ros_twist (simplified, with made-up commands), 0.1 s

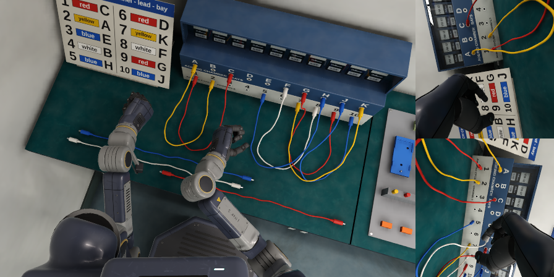R 457 -10 134, 47 -68 -56, 84 54 4, 13, tips 15 27 124, 15 66 126, 6 43 74, -10 40 66, -22 39 59. L 470 336 135, 53 63 -56, -78 62 -4, 13, tips 15 -27 124, 15 -67 126, 7 -43 74, -10 -40 66, -21 -39 60. Base. Camera 149 -10 1148, 27 9 -96, 29 -96 -1

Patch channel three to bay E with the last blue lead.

right_twist: {linear: {x: -0.081, y: -0.036, z: -0.037}, angular: {x: -0.01, y: 0.03, z: -0.58}}
right_gripper: {position: 0.013}
right_thumb: {thumb_x: 0.000, thumb_y: 0.000, thumb_z: 0.000}
right_index: {index_x: 0.000, index_y: 0.000, index_z: 0.000}
right_middle: {middle_x: 0.000, middle_y: 0.000, middle_z: 0.000}
right_ring: {ring_x: 0.000, ring_y: 0.000, ring_z: 0.000}
right_little: {little_x: 0.000, little_y: 0.000, little_z: 0.000}
left_twist: {linear: {x: -0.099, y: 0.127, z: -0.038}, angular: {x: 0.03, y: 0.02, z: 0.64}}
left_gripper: {position: 0.013}
left_thumb: {thumb_x: 0.000, thumb_y: 0.000, thumb_z: 0.000}
left_index: {index_x: 0.000, index_y: 0.000, index_z: 0.000}
left_middle: {middle_x: 0.000, middle_y: 0.000, middle_z: 0.000}
left_ring: {ring_x: 0.000, ring_y: 0.000, ring_z: 0.000}
left_little: {little_x: 0.000, little_y: 0.000, little_z: 0.000}
cmd_vel: {linear: {x: 0.000, y: 0.000}, angular: {z: 0.00}}
